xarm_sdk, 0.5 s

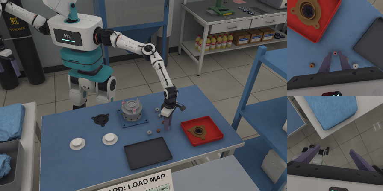R 395 -321 226, 0 0 -100, 0 -100 0, 128. L 312 739 31, 0 0 -100, 99 -16 0, 32. Base. Camera 1271 948 1068, -72 -27 -63, -35 94 0
right.set_servo_cartesian([394.8, -321.4, 226.4, -180.0, 0.0, 0.0])
right.set_gripper_position(850)
left.set_servo_cartesian([311.8, 739.5, 30.5, 180.0, 0.2, 80.6])
left.set_gripper_position(211)
base.move(0.0, 0.0, 0.0)

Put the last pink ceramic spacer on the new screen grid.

right.set_servo_cartesian([394.9, -321.3, 226.4, -180.0, 0.0, 0.0])
left.set_servo_cartesian([311.7, 739.5, 12.9, 180.0, 0.2, 80.6])
